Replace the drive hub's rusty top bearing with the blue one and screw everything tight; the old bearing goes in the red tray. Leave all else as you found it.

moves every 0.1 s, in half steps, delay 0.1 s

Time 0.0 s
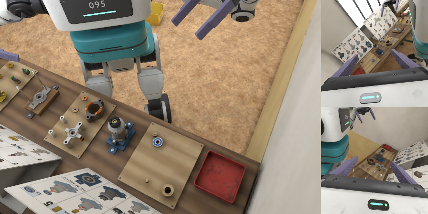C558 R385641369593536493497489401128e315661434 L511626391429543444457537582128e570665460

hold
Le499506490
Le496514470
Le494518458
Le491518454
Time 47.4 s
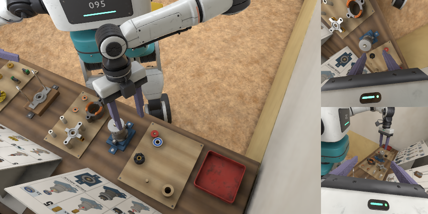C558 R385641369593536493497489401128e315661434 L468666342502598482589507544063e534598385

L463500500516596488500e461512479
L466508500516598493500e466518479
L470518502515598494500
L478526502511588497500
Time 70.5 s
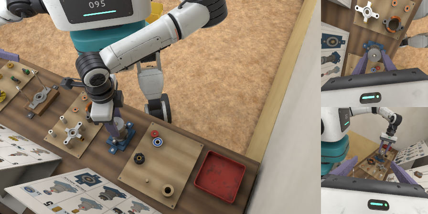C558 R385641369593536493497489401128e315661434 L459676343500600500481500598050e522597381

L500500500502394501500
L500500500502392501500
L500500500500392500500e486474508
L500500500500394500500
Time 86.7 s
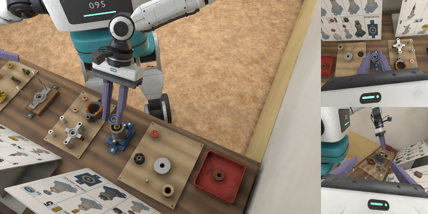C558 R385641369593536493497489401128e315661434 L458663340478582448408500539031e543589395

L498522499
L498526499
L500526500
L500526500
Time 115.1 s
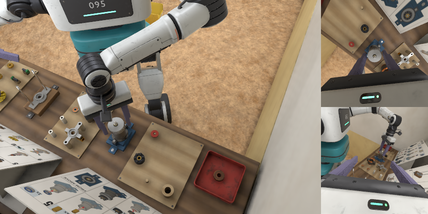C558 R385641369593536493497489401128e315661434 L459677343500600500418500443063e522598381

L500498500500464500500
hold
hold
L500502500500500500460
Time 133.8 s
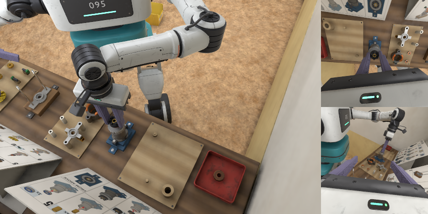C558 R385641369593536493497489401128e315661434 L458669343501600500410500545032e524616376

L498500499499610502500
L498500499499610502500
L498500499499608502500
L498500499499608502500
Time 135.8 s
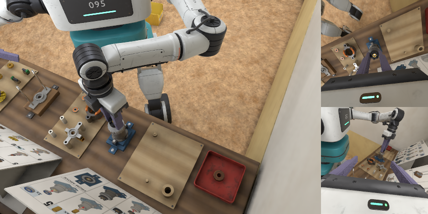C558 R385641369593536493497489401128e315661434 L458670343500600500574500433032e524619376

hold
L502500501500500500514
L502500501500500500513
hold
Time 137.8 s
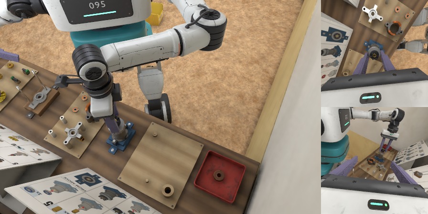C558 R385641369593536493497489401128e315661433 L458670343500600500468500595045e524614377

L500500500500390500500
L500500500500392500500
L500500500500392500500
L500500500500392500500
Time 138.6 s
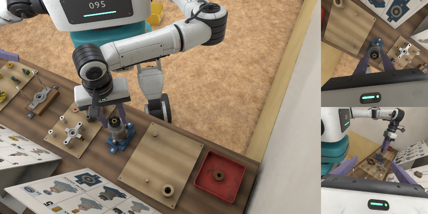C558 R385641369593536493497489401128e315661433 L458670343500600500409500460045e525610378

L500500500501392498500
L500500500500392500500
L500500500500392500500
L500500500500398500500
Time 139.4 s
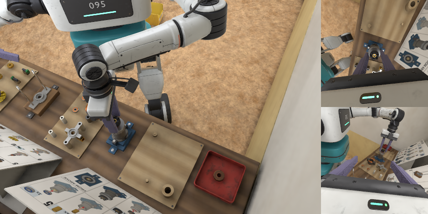C558 R385641369593536493497489401128e315661433 L458670343500600500496500400045e524607378

L500500500500500500460
L500500500500500500460
L500500500500500500460
hold
L500500500500500500467
hold
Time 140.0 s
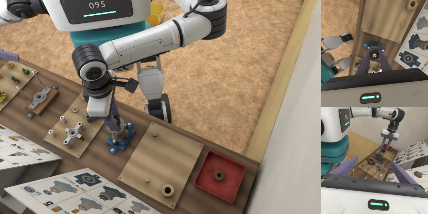C558 R385641369593536493497489401128e315661433 L458670343500600500496500400033e524607378

L500500500500508500500
L500500500500546500500
L500500500500588500500
L500500500500606500500
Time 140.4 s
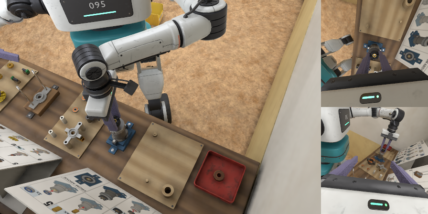C558 R385641369593536493497489401128e315661433 L458670343500600500472500404033e524608378

L500500500500608500500
L500500500500608500500
L500500500500608500500
L500500500500608500500
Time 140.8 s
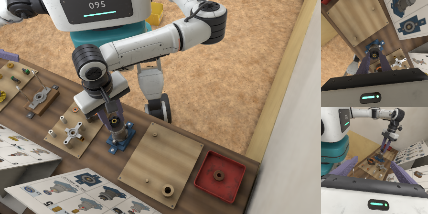C558 R385641369593536493497489401128e315661433 L458670343500600500410500456033e524611377

L500500500500608500500
L500500500500608500500
L500500500500610500500
L500500500500610500500
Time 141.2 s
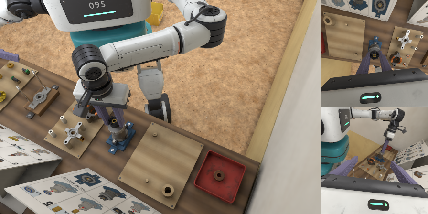C558 R385641369593536493497489401128e315661433 L458670343500600500407500536033e524613377

L500500500499608502500
L500500500499608502500
L500500500500608500500
L500500500500608500500
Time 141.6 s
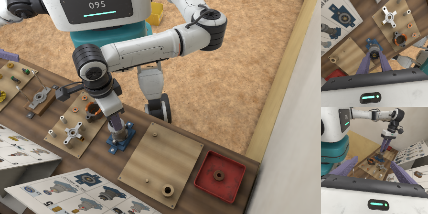C558 R385641369593536493497489401128e315661433 L458670343500600500464500593033e524615377

L500500500500610500500
L500500500500610500500
L500500500500608500500
L500500500500608500500
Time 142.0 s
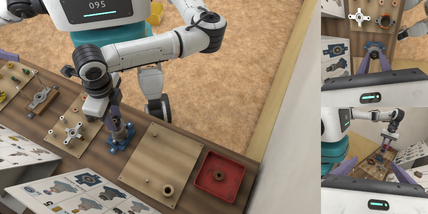C558 R385641369593536493497489401128e315661433 L458670343500600500545500589033e524617376

L500500500500608500500
L500500500500608500500
L500500500500610500500
L500500500500610500500
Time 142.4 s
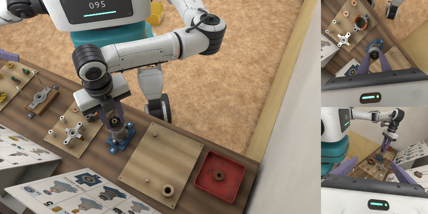C558 R385641369593536493497489401128e315661433 L459670343500600500596500527033e524618376

L500500500500608500500
L500500500500608500500
L500500500500602500500
L500500500500562500500
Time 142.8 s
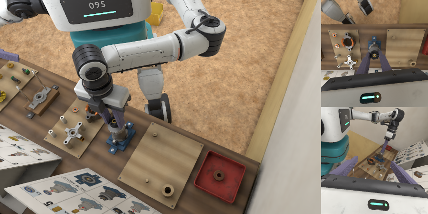C558 R385641369593536493497489401128e315661433 L459670343500600500585500448033e524619376

L500500500500520500500
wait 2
L500500500500500500514
L500500500500500500512
hold
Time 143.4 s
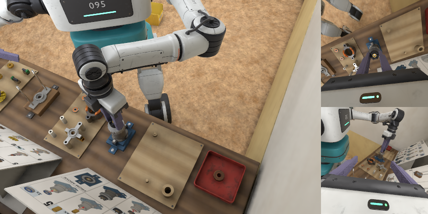C558 R385641369593536493497489401128e315661433 L458670343500600500575500433033e524619376

hold
hold
hold
L500500500500476500500
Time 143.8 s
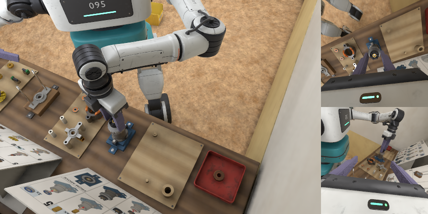C558 R385641369593536493497489401128e315661433 L458670343500600500575500433047e524619376

L500500500500432500500
L500500500500402500500
L500500500500392500500
L500500500500392500500e504490502
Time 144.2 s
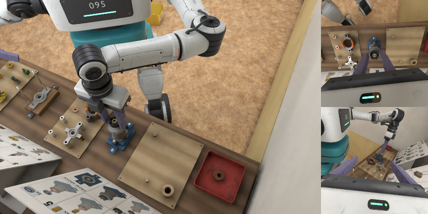C558 R385641369593536493497489401128e315661433 L458670343500600500598500482045e524619376

L500500500502392501500
L500500500502392501500
L500500500500392500500
L500500500500390500500
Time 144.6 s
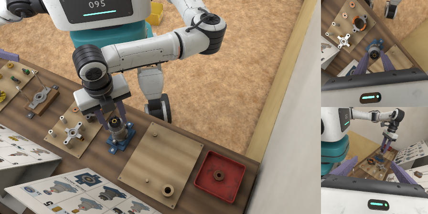C558 R385641369593536493497489401128e315661434 L458670343500600500580500560045e524617376

L500500500500390500500
L500500500500392500500
L498500499500392500500
L500500500500392500500
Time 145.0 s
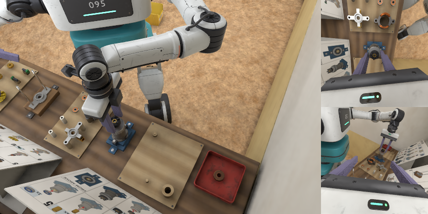C558 R385641369593536493497489401128e315661434 L458670343500600500509500600045e524616376

L500500500500392500500
L500500500500392500500
L500500500500392500500
L500500500500392500500e503486504
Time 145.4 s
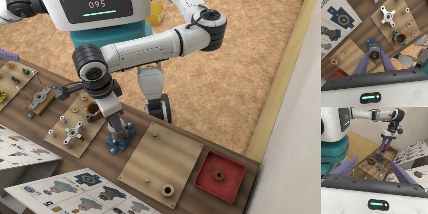C558 R385641369593536493497489401128e315661434 L458670343500600500433500574045e524614377

L500498500500392500500
L500498500500390500500
L500500500500390500500
L500502500500392500500
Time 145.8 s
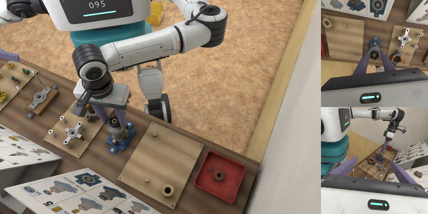C558 R385641369593536493497489401128e315661434 L458670343500600500400500499045e525611377

L500500500500392500500
L500500500501392498500
L500500500501392498500
L500500500500392500500
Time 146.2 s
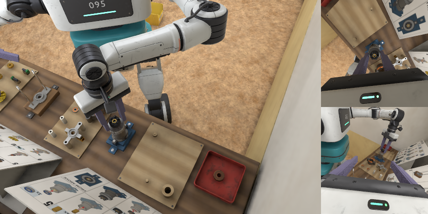C558 R385641369593536493497489401128e315661434 L458670343501600500433500426045e524609378

L500500500500392500500
L500500500500416500500
L500498500500460500500
hold
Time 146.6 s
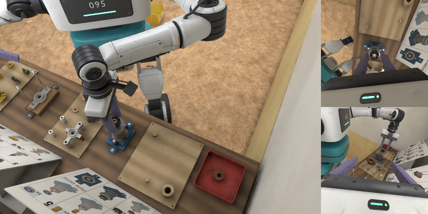C558 R385641369593536493497489401128e315661434 L458670343500600500495500400045e524607378

L500500500
hold
L499502502500500500460
L500500500500500500460
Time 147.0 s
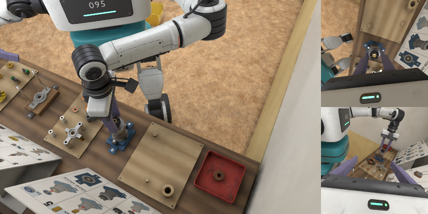C558 R385641369593536493497489401128e315661434 L458670343500600500496500400045e524607378

L500500500500500500460
L500500500500500500461
hold
hold
L500500500500526500500
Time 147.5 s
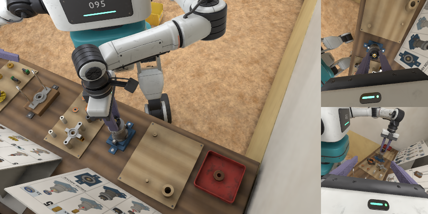C558 R385641369593536493497489401128e315661434 L458670343500600500496500400033e524607378

L500500500500570500500
L500500500500598500500
L500500500502606501500
L500500500502608501500
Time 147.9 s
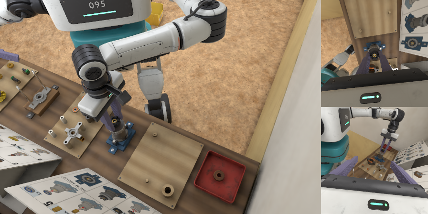C558 R385641369593536493497489401128e315661434 L458670343500600500436500423033e524610378

L499500502500610500500
L499500502499610502500
L500500500500608500500
L500500500500608500500
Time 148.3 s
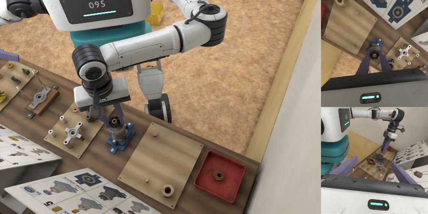C558 R385641369593536493497489401128e315661434 L458670343500600500400500496033e524612377

L500500500500608500500
L500500500500608500500
L500500500500610500500
L500500500500610500500
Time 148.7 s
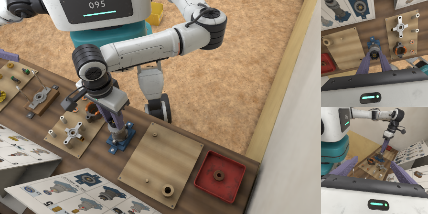C558 R385641369593536493497489401128e315661434 L458670343500600500430500571033e524614377

L500500500500608500500
L500500500500608500500
L500500500500608500500
L500500500500608500500
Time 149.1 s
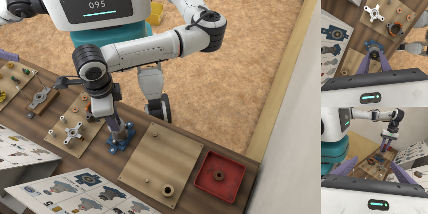C558 R385641369593536493497489401128e315661434 L458670343500600500505500600033e524616377

L500500500500610500500
L500500500500610500500
L500500500500608500500
L500500500500608500500
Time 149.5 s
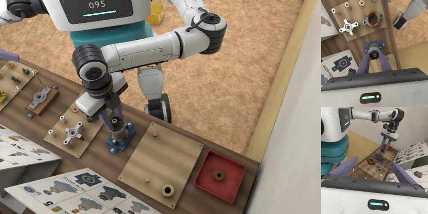C558 R385641369593536493497489401128e315661434 L458670343500600500577500564033e524617376

L500500500500608500500
L500500500500608500500
L500500500500610500500
L500500500500610500500
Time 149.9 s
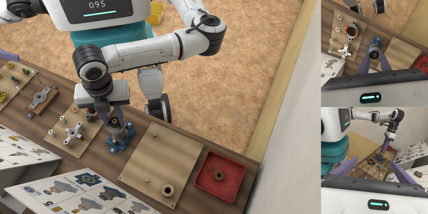C558 R385641369593536493497489401128e315661434 L458670343500600500599500486033e524619376

L500500500500608500500
L500500500500584500500
L500500500500540500500
hold
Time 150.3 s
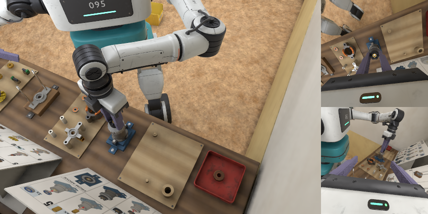C558 R385641369593536493497489401128e315661434 L458670343500600500574500433033e524619376

hold
L500500500500500500515
L500500500500500500512
hold
hold
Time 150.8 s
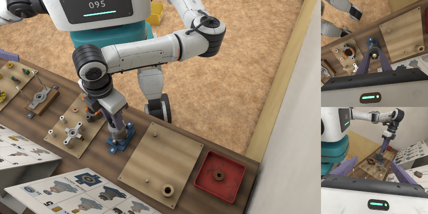C558 R385641369593536493497489401128e315661434 L458670343500600500574500433048e524619376

L500500500500492500500
L500500500500454500500
L500500500500412500500
L500500500500394500500
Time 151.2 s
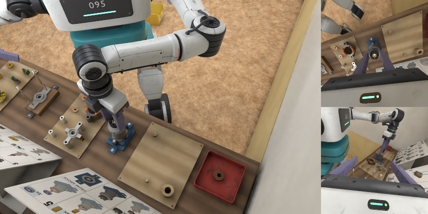C558 R385641369593536493497489401128e315661434 L458670343500600500588500453045e524619376

L500500500500392500500
L500500500500392500500
L500500500500392500500
L500500500500392500500
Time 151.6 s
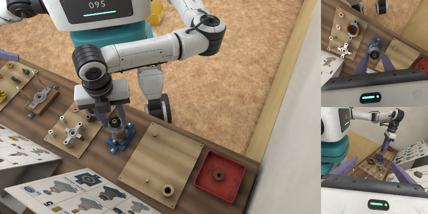C558 R385641369593536493497489401128e315661434 L458670343500600500594500533045e524618376

L500500500500392500500e505490503
L500500500500392500500
L500500500500392500500
L498500499500392500500
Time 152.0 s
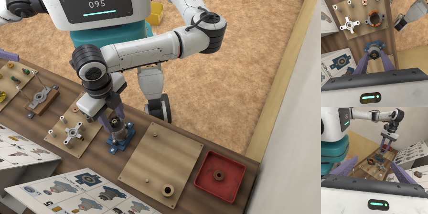C558 R385641369593536493497489401128e315661434 L459670343501600500539500592045e524616376

L500500500500390500500
L500500500500390500500
L500500500500392500500
L500500500500392500500
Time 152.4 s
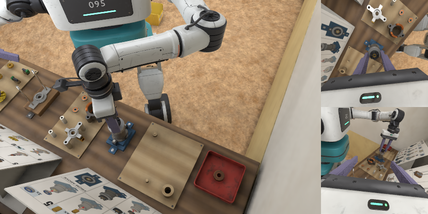C558 R385641369593536493497489401128e315661434 L458670343500600500458500591045e524615377

L500500500500392500500
L500500500500392500500
L500500500498392499500
L500500500498392499500
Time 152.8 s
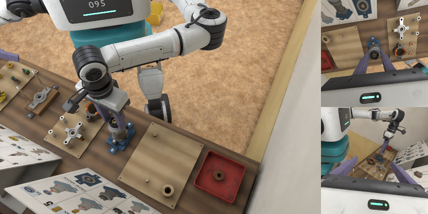C558 R385641369593536493497489401128e315661434 L458670343500600500405500531045e524613377

L500500500500392500500e498482504
L500500500502392501500
L500498500500392500500
L500500500500390500500
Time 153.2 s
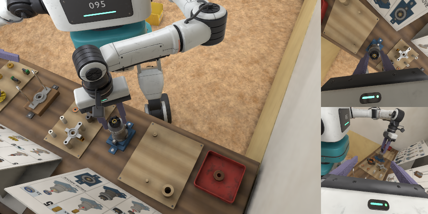C558 R385641369593536493497489401128e315661433 L458670343500600500413500451045e524610378

L500500500500390500500
L500500500501392498500
L500500500501400498500
L500500500500438500500
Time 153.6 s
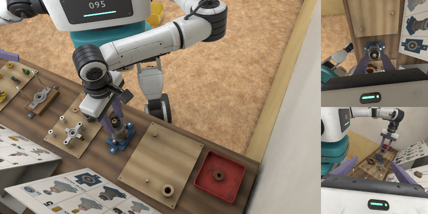C558 R385641369593536493497489401128e315661433 L458670343500600500478500403045e524607378

hold
L500500500500498500500
L500500500500500500500
hold
L500500500500500500460
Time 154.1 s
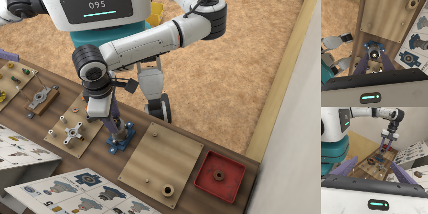C558 R385641369593536493497489401128e315661433 L458670343500600500496500400045e524607378

L500500500500500500460
L500500500500500500460
hold
L500500500500500500465
hold
